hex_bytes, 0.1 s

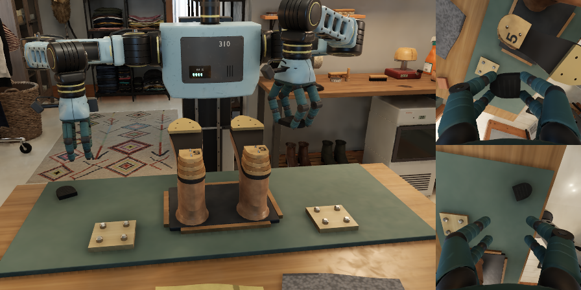R -335 351 852, 0 100 0, -28 0 96, 56, tips 19 -36 131, 19 36 131, -19 36 131, -19 -36 131. L 163 259 802, 0 100 1, -56 -1 83, 35, tips 18 25 131, 19 -26 131, -19 -32 131, -19 27 131. Base. Camera 1383, 0 37 93, 100 0 0

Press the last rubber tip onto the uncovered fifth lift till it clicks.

86181B8747FF7F9A0C7DC8008008008008008008008008008008008008A97DD8317FF7FB961D22800800800800800800800800800800800800800800800
